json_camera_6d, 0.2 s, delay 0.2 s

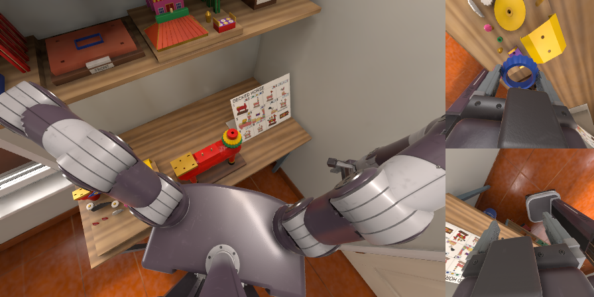R 440 135 660, 1 46 89, -20 87 -44, 94. L -402 132 775, -1 46 89, 25 -86 44, 75. Base. Camera 972, 0 -46 -89
{"right": {"position": [0.440, 0.135, 0.660], "rotation": [0.979, 0.177, -0.101, -0.203, 0.872, -0.445], "gripper": 0.094}, "left": {"position": [-0.402, 0.132, 0.775], "rotation": [-0.968, -0.227, 0.105, 0.250, -0.860, 0.445], "gripper": 0.075}, "base": [0.000, 0.000, 0.000]}

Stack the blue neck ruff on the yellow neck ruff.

{"right": {"position": [0.440, 0.135, 0.660], "rotation": [0.979, 0.177, -0.100, -0.203, 0.873, -0.443], "gripper": 0.094}, "left": {"position": [-0.334, 0.050, 0.766], "rotation": [-0.968, -0.225, 0.108, 0.249, -0.863, 0.439], "gripper": 0.070}, "base": [0.000, 0.000, 0.000]}
